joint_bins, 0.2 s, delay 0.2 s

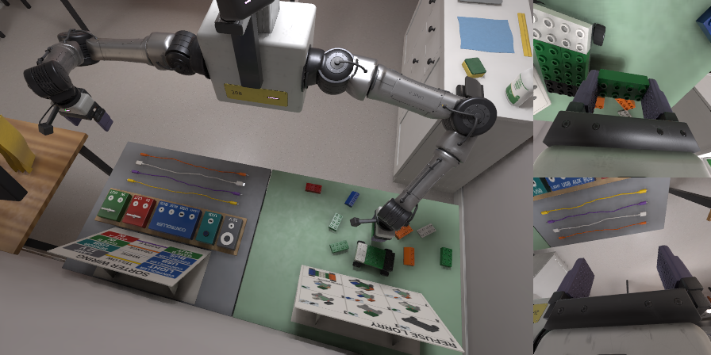R joints -1 87 29 126 105 -114 39, 315 -450 436, 0 0 -100, 0 -100 0, 94. L joints 70 83 -106 110 74 -58 -55, 352 484 88, 0 0 -100, -100 -5 0, 62. Torso joints 377. Camera 689 231 1110, -40 -16 -90, -23 97 -7

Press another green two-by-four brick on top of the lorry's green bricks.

128 128 128 128 128 128 128 255 131 118 134 110 136 121 110 142 128
